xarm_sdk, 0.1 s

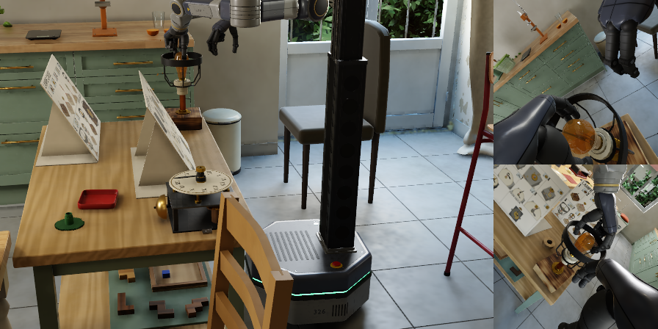R 341 -38 1061, 0 0 -100, 94 35 0, 64, tips 15 7 125, 24 86 125, 6 86 125, -10 40 66, -22 39 59. L 504 42 1051, 0 1 -100, -20 98 1, 61, tips 15 -9 124, 24 -84 125, 6 -85 125, -10 -41 63, -22 -40 56. Base. Camera 577 2427 1576, -12 -92 -36, -99 13 1
right.set_servo_cartesian([340.7, -37.5, 1061.2, -179.8, -0.1, 110.4])
right.set_gripper_position(570)
right.move_thumb(15.0, 7.0, 124.5)
right.move_index(23.5, 86.4, 125.2)
right.move_middle(5.9, 86.4, 125.2)
right.move_ring(-10.1, 40.2, 65.9)
right.move_little(-21.8, 38.8, 59.5)
left.set_servo_cartesian([503.7, 42.1, 1050.6, 179.6, -0.1, -168.5])
left.set_gripper_position(537)
left.move_thumb(14.9, -8.9, 124.1)
left.move_index(23.9, -84.4, 125.4)
left.move_middle(5.8, -84.6, 125.0)
left.move_ring(-10.2, -40.6, 62.6)
left.move_little(-22.1, -39.9, 56.2)
base.move(0.0, 0.0, 0.0)

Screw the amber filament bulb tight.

right.set_servo_cartesian([341.1, -38.0, 1061.3, -179.8, -0.2, 110.3])
right.set_gripper_position(569)
right.move_thumb(14.5, 7.2, 124.6)
right.move_index(23.5, 86.3, 125.2)
right.move_middle(6.0, 85.8, 125.1)
right.move_ring(-10.2, 40.2, 65.7)
right.move_little(-21.3, 39.3, 59.2)
left.set_servo_cartesian([503.9, 41.1, 1051.0, 180.1, -0.3, -150.0])
left.move_thumb(15.1, -8.3, 124.1)
left.move_index(23.9, -85.2, 125.3)
left.move_middle(5.8, -84.8, 125.1)
left.move_ring(-10.2, -40.0, 65.4)
left.move_little(-21.7, -39.9, 57.9)
base.move(0.0, -0.1, 0.0)
